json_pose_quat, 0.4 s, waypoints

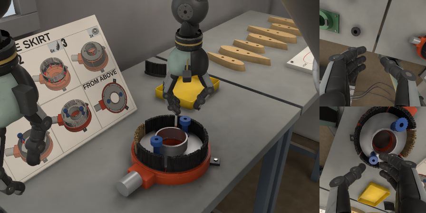R 422 -22 137, -1 -1 -100, 89 46 -1, 30, tips 0 -25 144, 23 22 146, 0 22 146, -23 22 146. L 465 431 267, 0 0 -100, 0 -100 0, 31, tips 0 26 144, 23 -23 146, 0 -23 146, -23 -23 146. Base. Camera 121 671 593, 40 -75 -53, -88 -48 0
{"right": {"position": [0.422, -0.022, 0.137], "rotation": [0.003, -0.519, -0.854, 0.005], "gripper": 0.030, "thumb": [0.000, -0.025, 0.144], "index": [0.023, 0.022, 0.146], "middle": [0.000, 0.022, 0.146], "ring": [-0.023, 0.022, 0.146]}, "left": {"position": [0.465, 0.431, 0.267], "rotation": [0.001, 1.000, 0.000, -0.001], "gripper": 0.031, "thumb": [0.000, 0.026, 0.144], "index": [0.023, -0.023, 0.146], "middle": [0.000, -0.023, 0.146], "ring": [-0.023, -0.023, 0.146]}, "base": [0.000, 0.000, 0.000]}

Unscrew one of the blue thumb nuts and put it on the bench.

{"right": {"position": [0.425, -0.026, 0.116], "rotation": [0.003, -0.508, -0.861, 0.006], "gripper": 0.034, "thumb": [0.000, -0.027, 0.145], "index": [0.023, 0.024, 0.147], "middle": [0.000, 0.024, 0.147], "ring": [-0.023, 0.024, 0.147]}, "left": {"rotation": [0.000, 1.000, 0.000, 0.000], "gripper": 0.034, "thumb": [0.000, 0.027, 0.145], "index": [0.023, -0.025, 0.146], "middle": [0.000, -0.025, 0.146], "ring": [-0.023, -0.025, 0.146]}}
